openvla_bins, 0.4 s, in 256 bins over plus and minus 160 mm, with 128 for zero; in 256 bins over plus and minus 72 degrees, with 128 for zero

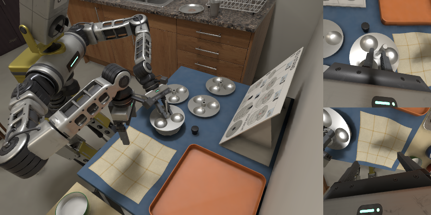R -107 66 721, 7 71 70, -10 70 -70, 110. L 23 27 898, 48 86 16, -76 50 -42, 20. Base. Camera 1569, -7 -71 -70

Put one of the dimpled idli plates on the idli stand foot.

128 128 128 128 128 128 255 130 143 143 128 128 128 102 128 128 128
